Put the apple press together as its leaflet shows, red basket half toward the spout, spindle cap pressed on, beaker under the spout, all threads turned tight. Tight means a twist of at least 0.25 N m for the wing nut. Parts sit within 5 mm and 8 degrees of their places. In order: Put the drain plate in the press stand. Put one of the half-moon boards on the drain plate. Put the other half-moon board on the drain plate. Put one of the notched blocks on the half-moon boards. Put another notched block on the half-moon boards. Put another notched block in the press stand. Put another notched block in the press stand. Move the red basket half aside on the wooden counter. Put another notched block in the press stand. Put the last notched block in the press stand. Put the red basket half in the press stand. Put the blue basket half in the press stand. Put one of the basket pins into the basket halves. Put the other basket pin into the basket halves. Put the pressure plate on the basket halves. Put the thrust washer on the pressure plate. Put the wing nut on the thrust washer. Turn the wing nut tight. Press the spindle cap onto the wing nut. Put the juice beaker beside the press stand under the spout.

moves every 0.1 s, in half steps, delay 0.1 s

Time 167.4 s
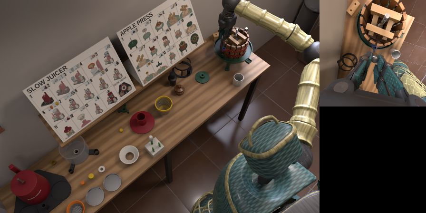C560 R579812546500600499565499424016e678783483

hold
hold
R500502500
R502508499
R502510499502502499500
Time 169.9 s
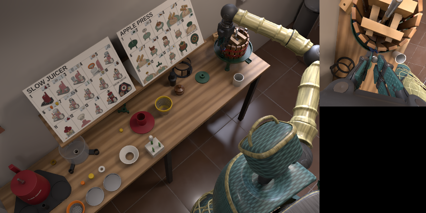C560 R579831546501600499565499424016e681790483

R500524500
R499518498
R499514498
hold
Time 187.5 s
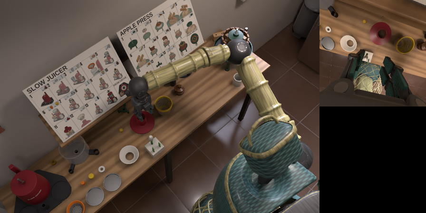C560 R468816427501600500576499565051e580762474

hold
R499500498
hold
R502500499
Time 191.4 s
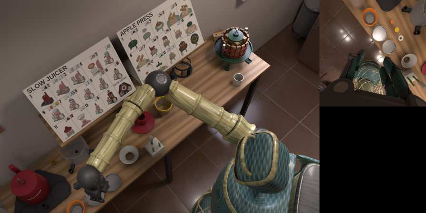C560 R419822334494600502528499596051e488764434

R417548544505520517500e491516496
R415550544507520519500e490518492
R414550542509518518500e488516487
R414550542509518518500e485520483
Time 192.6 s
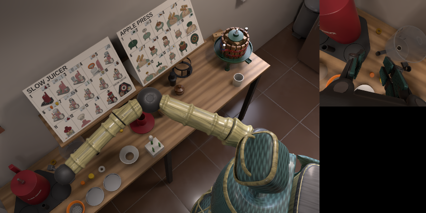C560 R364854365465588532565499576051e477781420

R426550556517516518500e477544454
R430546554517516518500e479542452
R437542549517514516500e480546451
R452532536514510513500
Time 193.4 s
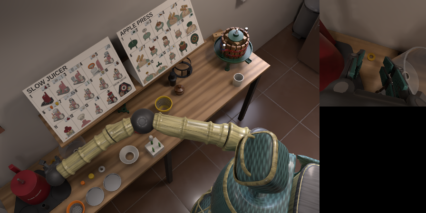C560 R342868382457574552577499564051e471794405

hold
R487514514502500501492
R473528530
R466538536
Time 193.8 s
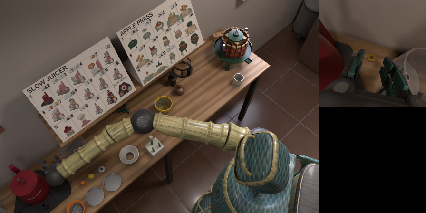C560 R340870384457573553577499564046e470797404

R466538536
R476534527501498502500
R488530516e497530497
R494516508e500518500
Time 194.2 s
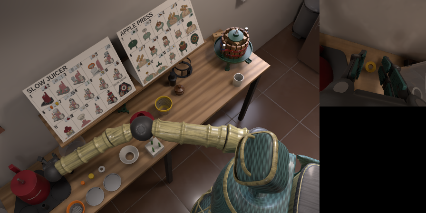C560 R334878390456573553576499565043e469806400

Re501510502
hold
hold
hold
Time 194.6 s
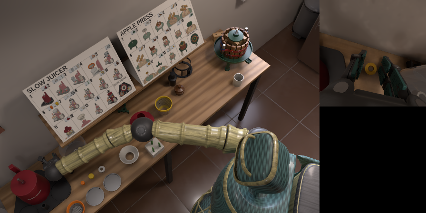C560 R334879391456573553576499565043e469807401

R500502500500500500472
hold
hold
hold
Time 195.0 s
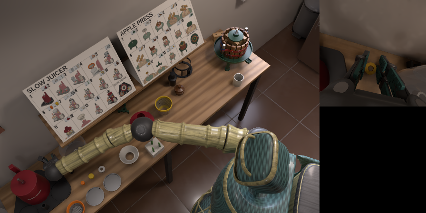C560 R334879391456573552576500565029e469807401

hold
hold
R505482495
R513462486
R528446467
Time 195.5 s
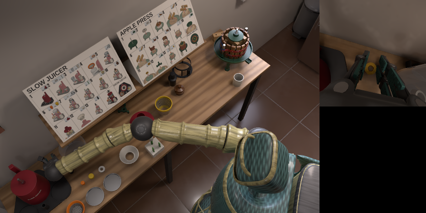C560 R335875390456572553576500565029e469803402

R542444449
R551446438e511438518
R557448435499500498500e511444516
R563448435499494498500e515440523
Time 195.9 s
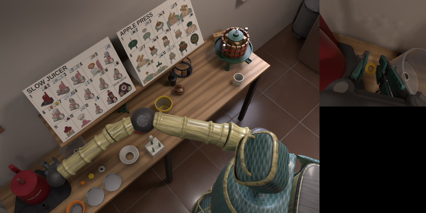C560 R347863375455572552575500566029e472789407

R570450437499490498500e521436532
R575454442499486498500e525436537
R578460445499480498500e525440539
R581464449499478498500e528444542
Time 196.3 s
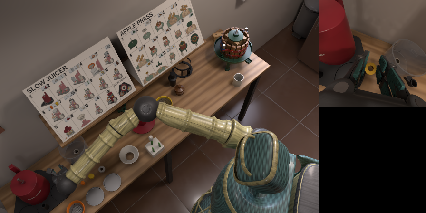C560 R362854365449572547568499574029e477775415

R583464448499476498500e530446542
R583462448499474498500e531448537
R582462451499474498500e530452535
R584464450499474498500e529456531
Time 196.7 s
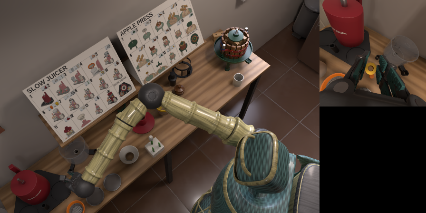C560 R380847354441572537552499585029e483764423

R583462448499476498500e528458528
R583464448500476500500e527462524
R581464449500474500500e529462521
R580464451499474498500e528464519
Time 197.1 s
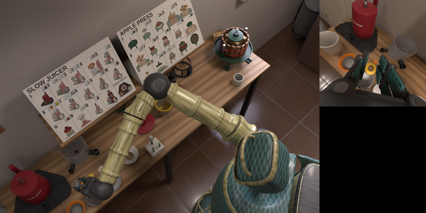C560 R398839343435572525535499594029e490755428

R575468455499478498500e524470518
R560474463499482498500
R543482474499486498500
R521490486
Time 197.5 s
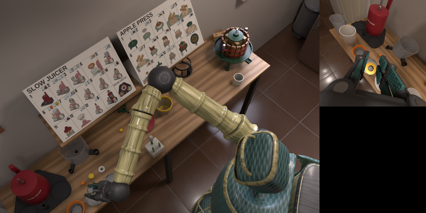C560 R411833335433573516522499598029e494749431

R507496494
hold
hold
hold
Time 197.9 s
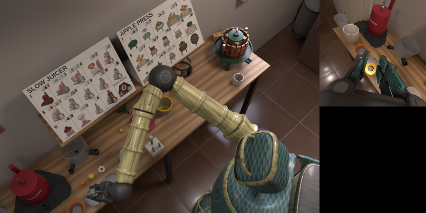C560 R412833334433573515521499598029e494749431

B500500494
B500500482
B500500469
R501498504 B500500457
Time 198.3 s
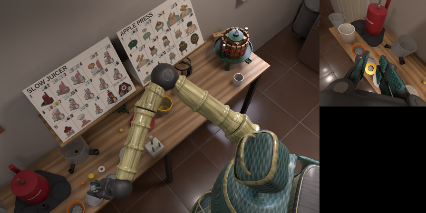C560 R413833343434573519526499597029e500749435

R501500504 B500500447
B500500438
B500500431
R502498501 B500500427
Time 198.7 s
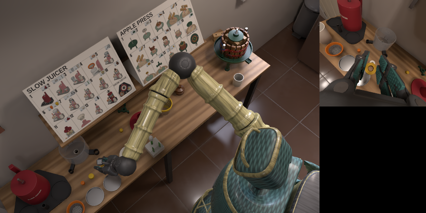C560 R422833381439573532546499589029e523749451

B500500425
B500500425
B500500427
B500500432
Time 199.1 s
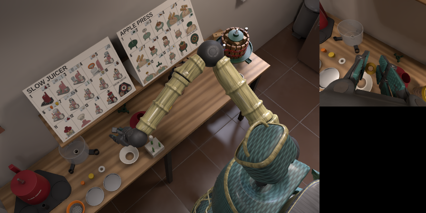C560 R438833414447573543562499578029e554749464

B500500439
B500500447
B500500458
R498500499 B500500470
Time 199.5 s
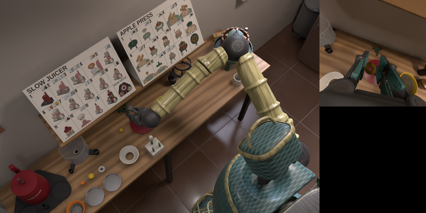C560 R455833438454573551574499567029e578749468

R497500497 B500500482
R497500497
R497500497
hold
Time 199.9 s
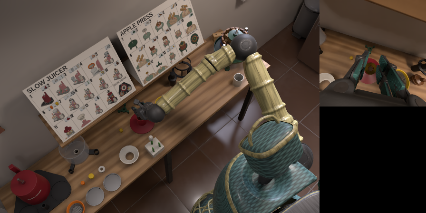C560 R458833442456573553576499565029e582749468

hold
hold
R519492509
R541484522
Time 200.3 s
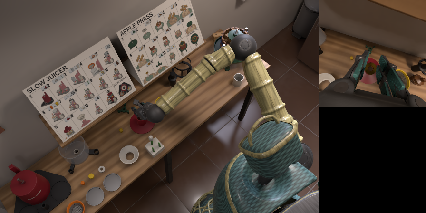C560 R461832444456573553576499565029e584748469

R566476536e575488523
R581472544e595488528
R587470547e604486525
R590468548e610488522
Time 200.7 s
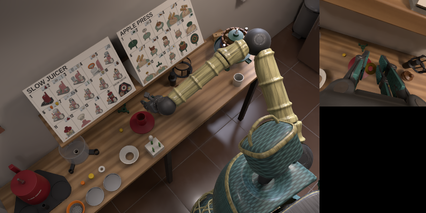C560 R479826453456573553576499565029e603745474

R590468550e612492517
R591470552e616496514
R590470554e617500509
R588472555e618504505
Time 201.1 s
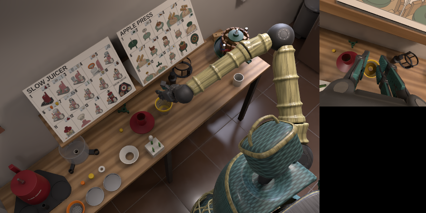C560 R496820463456573552576499565029e629744477

R586474557e616510501
R587474559e617514497
R585478562e615520495
R584478564e612526492
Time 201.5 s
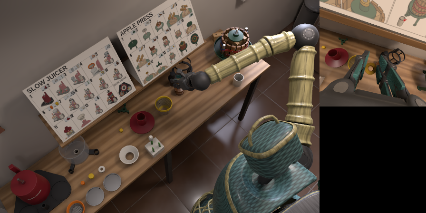C560 R515814476456573552576499565029e655748477

R580480565e606528487
R581482567e603532484
R581480567e600536481
R581480567e598540479
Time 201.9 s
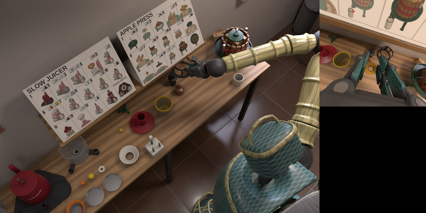C560 R533810491456573552576499565029e679755473

R581480567502500501500
R581480567
R580482565
R580482565e571542472
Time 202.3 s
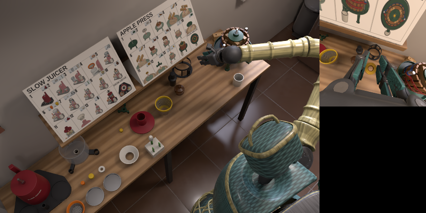C560 R551806506455572553576500565029e698764467

R581480567e565546474
R581482567e559544473
R581482567e555540473
R581482567e548536472
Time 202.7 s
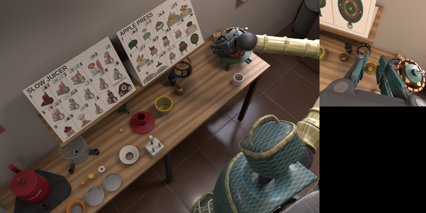C560 R570802521455573552576500565029e712774461

R579482568e543538476
R577486570
R573496576
R569506578
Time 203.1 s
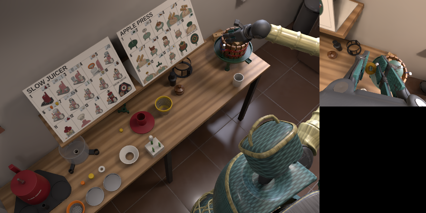C560 R587799537455573552576500565029e720781456

R560518581
R552528583
R539536583
R529538575
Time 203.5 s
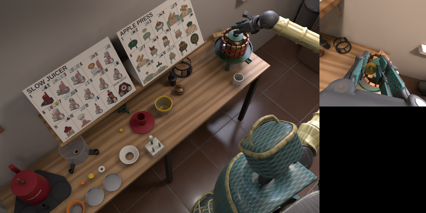C560 R599805555455573552576500565029e721785456

R519532555
R511522534
R504510515
hold
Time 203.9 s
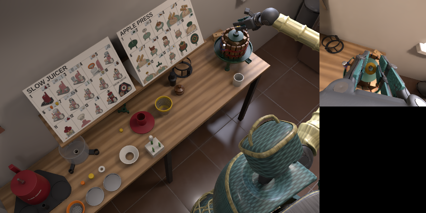C560 R602811564456573552576500565029e720785457

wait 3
R498498499
hold
R496496499
hold
